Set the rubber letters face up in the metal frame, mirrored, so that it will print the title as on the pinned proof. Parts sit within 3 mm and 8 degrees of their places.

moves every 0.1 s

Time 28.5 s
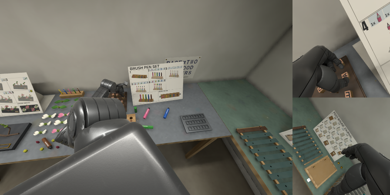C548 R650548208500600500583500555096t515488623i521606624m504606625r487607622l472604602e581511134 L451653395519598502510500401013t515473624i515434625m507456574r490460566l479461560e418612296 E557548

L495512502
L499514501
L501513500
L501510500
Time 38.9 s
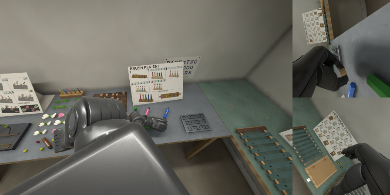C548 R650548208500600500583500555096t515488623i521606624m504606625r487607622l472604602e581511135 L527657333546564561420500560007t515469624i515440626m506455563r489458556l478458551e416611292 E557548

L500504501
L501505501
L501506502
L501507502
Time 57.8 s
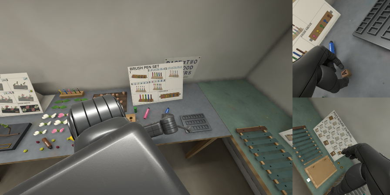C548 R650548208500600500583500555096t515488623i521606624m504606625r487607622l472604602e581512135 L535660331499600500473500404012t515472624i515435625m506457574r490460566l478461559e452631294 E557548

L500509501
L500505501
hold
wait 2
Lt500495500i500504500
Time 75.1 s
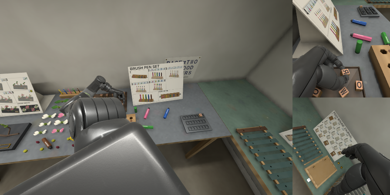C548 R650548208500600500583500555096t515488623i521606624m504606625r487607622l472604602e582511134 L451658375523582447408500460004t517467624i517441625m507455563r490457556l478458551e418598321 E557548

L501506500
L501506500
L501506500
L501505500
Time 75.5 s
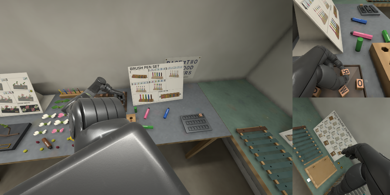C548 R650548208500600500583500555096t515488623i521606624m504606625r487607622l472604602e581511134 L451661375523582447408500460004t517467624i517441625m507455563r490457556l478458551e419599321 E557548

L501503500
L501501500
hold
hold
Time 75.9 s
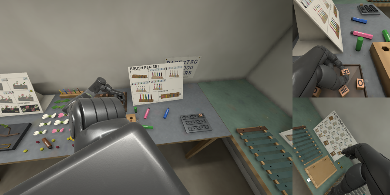C548 R650548208500600500583500555096t515488623i521606624m504606625r487607622l472604602e581512134 L451661375523582447408500460004t517467624i517441625m507455563r490457556l478458551e419599322 E557548

Lt500491497i501509497
Lt500499500i500501500
L501500500500501500500t500501500i500499500
Lt500501500i500498500
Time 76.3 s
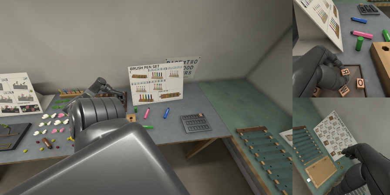C548 R650548208500600500583500555096t515488623i521606624m504606625r487607622l472604602e582511134 L451661375523582447408500461006t517469625i517440626m507455563r490457556l478458551e419599322 E557548

Lt500502500i500498500
L501499500500501500500t500502500i500498500
L501498500t499505500i499494500m500500502r500501502l500501501
L502496500t499504500m500501507r500502506l501503503
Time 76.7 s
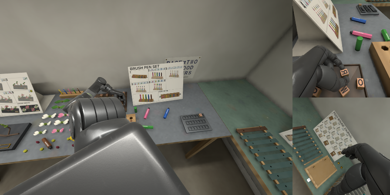C548 R650548208500600500583500555096t515488623i521606624m504606625r487607622l472604602e582511134 L451661375522582447408500462012t516472625i516435626m507455564r490458557l478459552e420599322 E557548

L502489500501499501500m500501509r500501504l501501503
L501481502504499502500m500502505r501503504l501501505
L500472513511500504500t499500500m500501503r501502504
L500467528518502507500i499500500m500500502l500501504
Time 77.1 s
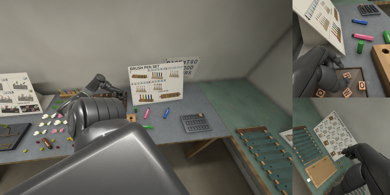C548 R650547208500600500583500555096t515488623i521606624m504606625r487607622l472604602e582511134 L451653378519587455408501462014t515474625i516433626m507458571r491461564l479460557e416597319 E557548

L500473545523503509500r500500502l500501502e495482512
L500486554525503510500m499499502e503485519
L499498556525503510500r499499501l501500501
L499505551523503509500
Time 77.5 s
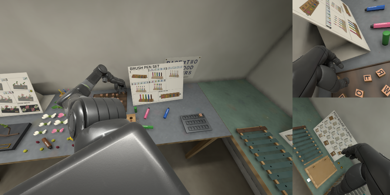C548 R650548208500600500583500555096t515488623i521606624m504606625r487607622l472604602e582511134 L449649399506599484406500466014t515474625i515432626m506457573r490460565l479461559e416592325 E557548

L499511536518502507500r500499501
L500513521513501505500m500500501
L501510508507501502500
hold
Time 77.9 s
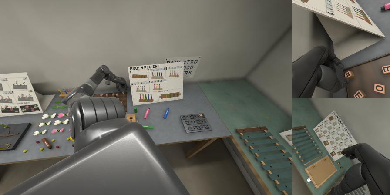C548 R650547208500600500583500555096t515488623i521606624m504606625r487607622l472604602e581511134 L449653408500600499405500468014t515474625i515432626m506457574r490460566l479461560e420593328 E557548

L501500501501500500500
L501499500
hold
L501502500t500498500i500502500
L501508500500498500500
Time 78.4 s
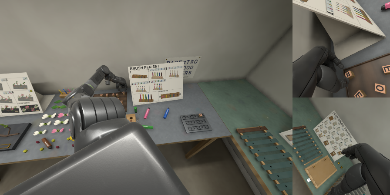C548 R650547208500600500583500555096t515488623i521606624m504606625r487607622l472604602e581511134 L449654408500600500405500467014t515473625i515433626m506457574r490460566l479461560e420593328 E557548

L501513499t500499500
L502515499500498500500
L501514500
L501511500
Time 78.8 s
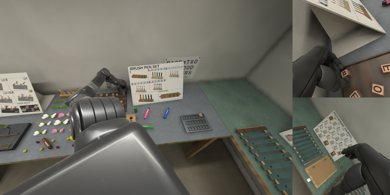C548 R650547208500600500583500555096t515488623i521606624m504606625r487607622l472604602e581511134 L449659408500600500406500465012t515472625i515434626m506457574r490460566l479461560e422595328 E557548

L501507500
hold
hold
hold
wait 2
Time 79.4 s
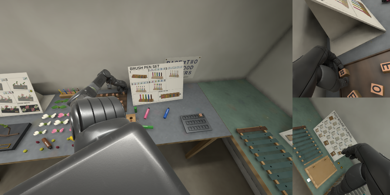C548 R650547208500600500583500555096t515488623i521606624m504606625r487607622l472604602e581511134 L449661408500600500406500465012t515472625i515434626m506457574r490460566l479461560e422596328 E557548

L501498500
hold
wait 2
Lt500497500i500505500
Lt500495500i501507500
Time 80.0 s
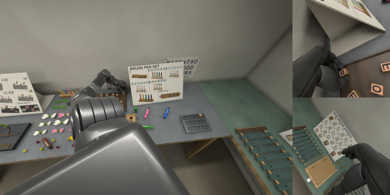C548 R650547208500600500583500555096t515488623i521606624m504606625r487607622l472604602e581511134 L449661408500600500406500465009t515471625i515437626m506457574r490460566l479461560e422596328 E557548

L501499500500501500500t500495500i501507500
Lt500495500i501507500
Lt500494498i501507497
L501497499t502482493i503519492m500500497r500500498l500500498
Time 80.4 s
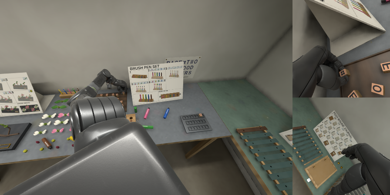C548 R650547208500600500583500555096t515488623i521606624m504606625r487607622l472604602e581511134 L449661408501600500406500466005t515468625i516441626m506457574r490460566l479461560e422596329 E557548

L501488499t503470487i505529485r500500497
L501475498t504467485i506531484m500500497l501500497
L501459490m500500497r500500497
L502452476500501500500i506531483m500500497r500500497l501500497e471486476
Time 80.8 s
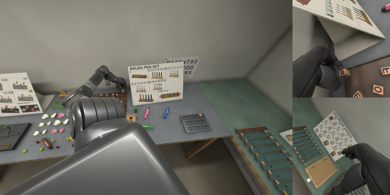C548 R650547208500600500583500555096t515488623i521606624m504606625r487607622l472604602e581511134 L449650405500600500406500466002t515466624i516442625m506456570r490460562l479461556e418594326 E557548

L504460455500502500500m500500497r500500497
L508474440500503500500m500500497r500500497l500500498
L520489435500503500500m500500497r500500497l500500498
L535495441499503500500
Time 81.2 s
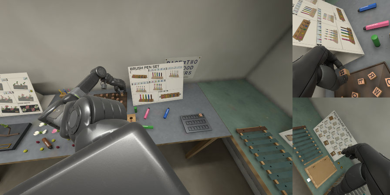C548 R650548208500600500583500555096t515488623i521606624m504606625r487607622l472604602e582512134 L454641384500600501405500469002t515466624i516442625m506456567r491460558l479461553e407593309 E557548

L551499452499503500500m500500497r499499498l500499498
L561500462499503500500e500505492
L567500470499503499500e505505506
L570500474499503499500t505468485m500499498r500498499l500499499
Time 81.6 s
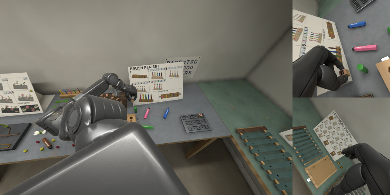C548 R650548208500600500583500555096t515488623i521606624m504606625r487607622l472604602e582511135 L477641369500600500404500473002t515466624i516442625m506456564r490459557l479460552e407596304 E557548

L570500478500503499500
L571499481500503500500
L571499484500503500500
L572499486500503499500
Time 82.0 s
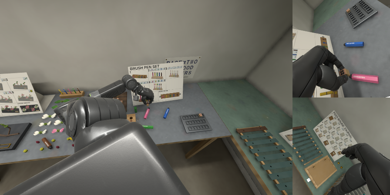C548 R650548208500600500583500555096t515488623i521606624m504606625r487607622l472604602e581511135 L504641362499600500403499477003t515466624i516442625m506455563r490458556l478459551e414598316 E557548

L572500487500503499500e541512539
L573500487e549517535
L573499488500502500500e557521530
L572499488500503499500e563524522
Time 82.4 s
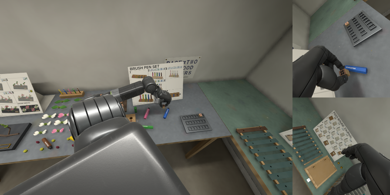C548 R650548208500600500583500555096t515488623i521606624m504606625r487607622l472604602e581511134 L528641358499600500402499479003t515466624i516442625m506455563r490458556l478459551e432604330 E557548

L573499488500503499500e568526515
L572500488500503499500e571524508
L572501488501503499500
L572504487501503499500
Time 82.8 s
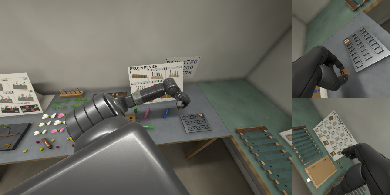C548 R650548208500600500583500555096t515488623i521606624m504606625r487607622l472604602e581511134 L556641353500600500401500484003t515466624i516442625m506455563r490458556l478459551e459612335 E557548

L567511488500503500500
L559519489500503500500
L540524493
L522525496
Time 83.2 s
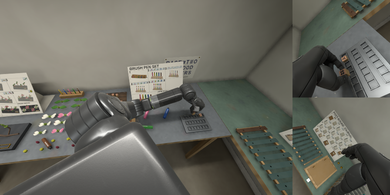C548 R650548208500600500583500555096t515488623i521606624m504606625r487607622l472604602e580511134 L579647349499600501401499487003t515466624i516442625m506455563r490458556l478459551e480615332 E557548

L506517499
L501508500500501499500
hold
hold
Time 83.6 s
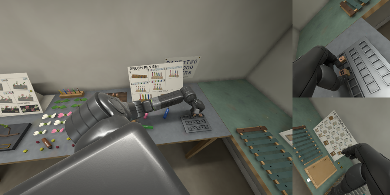C548 R650548208500600500583500555096t515488623i521606624m504606625r487607622l472604602e581511134 L581652349500600501401500488003t515466624i516442625m506455563r490458556l478459551e482616331 E557548

hold
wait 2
L497500500
hold
hold
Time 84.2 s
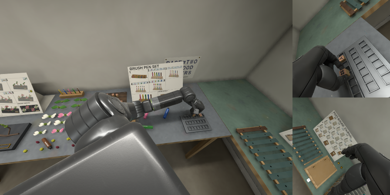C548 R650548208500600500583500555096t515488623i521606624m504606625r487607622l472604602e581511134 L580652349500600501401500488003t515466624i516442625m506455563r490458556l478459551e481616331 E557548

hold
L499502501499498498500
L498505501498496496500
L498509500
L499509500
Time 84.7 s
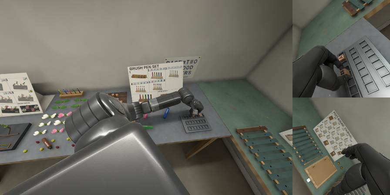C548 R650548208500600500583500555096t515488623i521606624m504606625r487607622l472604602e581511134 L580654349503600499401503485003t515466624i516442625m506455563r490458556l478459551e480618329 E557548

hold
hold
L499500500t506468486r500499499l500499500
hold
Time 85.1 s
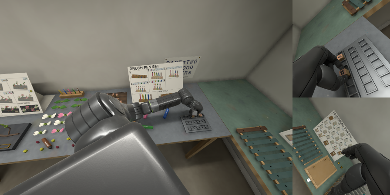C548 R650548208500600500583500555096t515488623i521606624m504606625r487607622l472604602e581511134 L580656349503600499401503485003t515466624i516442625m506455563r490458556l478459551e480618329 E557548

hold
L500500501
L500501501
L500503501
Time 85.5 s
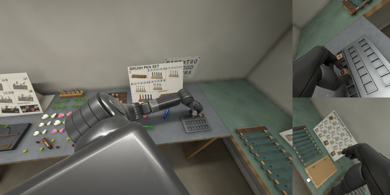C548 R650548208500600500583500555096t515488623i521606624m504606625r487607622l472604602e581511134 L580656349503600499401503485003t516466624i516442625m506455563r490457556l478458551e480618329 E557548

L499504500
L499505500
L499506500
L499506500
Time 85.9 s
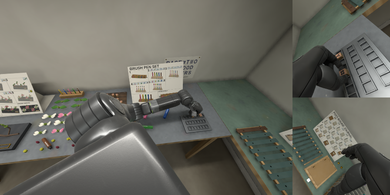C548 R650548208500600500583500555096t515488623i521606624m504606625r487607622l472604602e581511134 L580658349503600499401503485003t515466624i516442625m506455563r490457556l478458551e480618328 E557548

hold
hold
L499499500
hold
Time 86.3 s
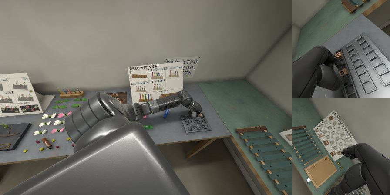C548 R650548208500600500583500555096t515488623i521606624m504606625r487607622l472604602e581511134 L580659349504600499401503485003t515466624i516442625m506455563r490457556l478458551e480619328 E557548

hold
hold
L499501500t504474489i505526488
Lt502490497i502510497
L499501500499501500500t500501500i500499500
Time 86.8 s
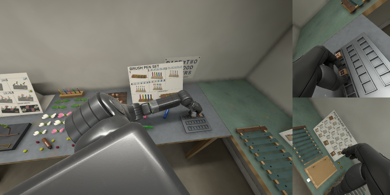C548 R650548208500600500583500555096t515488623i521606624m504606625r487607622l472604602e581511134 L580659349504600499401504485003t515467624i516442626m506455563r490457556l478458551e480619328 E557548

hold
Lt500502500i499499499
L500500500500501500500t500502500i499499500
L499499500t500505500i499495500m500500501r500501501l500500501
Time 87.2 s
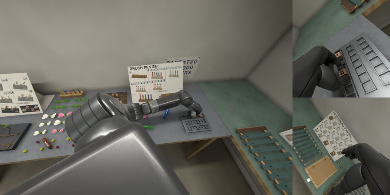C548 R650548208500600500583500555096t515488623i521606624m504606625r487607622l472604602e581511134 L580659349503600498401503486007t515469624i515439625m506455563r490457556l478458551e480618328 E557548

L499496501t500507500i499492500m500501505r500502504l501502503
L498487501500501500500t500505500m500501504l501503504
L496476501500502500500t500502500i500497500m500501507r500501506l500501504
L482463502500508500500t500499500m500500504l500501502
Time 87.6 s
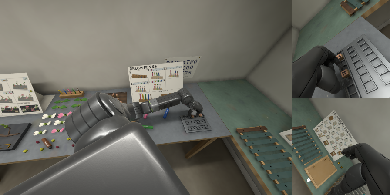C548 R650548208500600500583500555096t515488623i521606624m504606625r487607622l472604602e581511134 L580655349503600499401503487016t515475624i515432625m506456568r490459560l478460555e479617330 E557548

L465458504500514500500m500499504r500500502l500500502
L445465507500518500500m500500502r500500502
L433479507500519501500m500500502l500500503
L425491507500519501500m500500502r500500502l500500502
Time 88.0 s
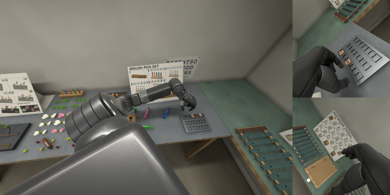C548 R650548208500600500583500555096t515488623i521606624m504606625r487607622l472604602e581511134 L562642350503600499400503508015t515474624i515432625m506456572r490459564l478461557e463610338 E557548

L424497507500518501500m500500502r500500502e433473506
L424499507499517501500m500500502l501500501e435471501
L425500507499517501500r500501501e439468497
L425500507500516501500e442466492
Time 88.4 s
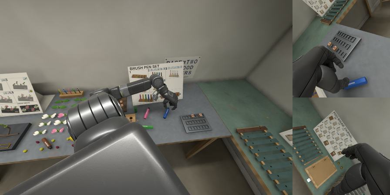C548 R650548208500600500583500555096t515488623i521606624m504606625r487607622l472604602e581511134 L533641353502600499405502531015t515474624i515432625m507457574r490459566l479461559e438599338 E557548

L426500507500515501500e448470485
L425500507500515501500e454478478
L425500507500514501500e461487473
L425500507500513501500e466493470
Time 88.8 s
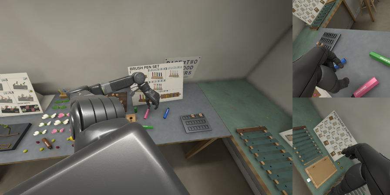C548 R650548208500600500583500555096t515488623i521606624m504606625r487607622l472604602e581512134 L508642355502600499412502547015t515474624i515432625m507457574r490460566l479461559e420591330 E557548

L425500507500513502500
L425500507500512502500
L424500508500511502500
L424500508500510501500
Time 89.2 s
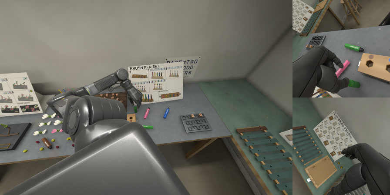C548 R650547208500600500583500555096t515488623i521606624m504606625r487607622l472604602e581511134 L476641358501600500421501562015t515474624i515432625m507457574r490460566l479461559e410589319 E557548

L425500508500510501500
L425500507500509501500
L425501507500508502500e487485488
L425502507500507502500
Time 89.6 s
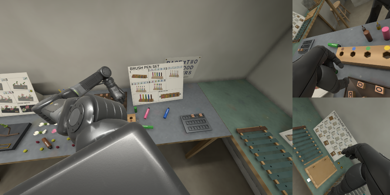C548 R650547208500600500583500555096t515488623i521606624m504606625r487607622l472604602e582511134 L451641360501600500429501570015t515474624i515432625m507457574r490460566l479461559e404586311 E557548

L426505507500507501500
L431513507500506501500
L438522506500505501500
L458527504500504502500
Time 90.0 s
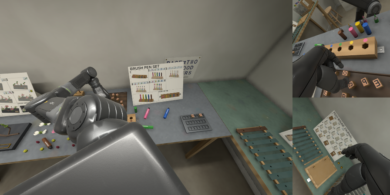C548 R650548208500600500583500555096t515488623i521606624m504606625r487607622l472604602e582511135 L421646363501600500435501576015t515474624i515432625m507457574r490460566l479461559e403582311 E557548

L476527502
L492518501
hold
hold
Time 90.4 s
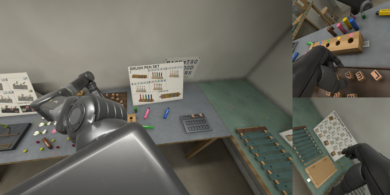C548 R650548208500600500583500555096t515488623i521606624m504606625r487607622l472604602e582511134 L415654363500600500437501578015t515474624i515432625m507457574r490460566l479461559e405584313 E557548

hold
hold
hold
hold
L503499500
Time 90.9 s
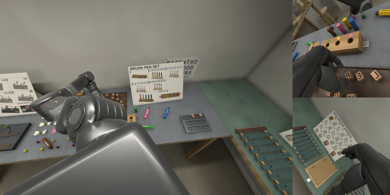C548 R650548208500600500583500555096t515488623i521606624m504606625r487607622l472604602e582511134 L415654363500600500437500578015t515474624i515432625m507457574r490460566l479461559e404584313 E557548

hold
hold
hold
L500505501
L499511502
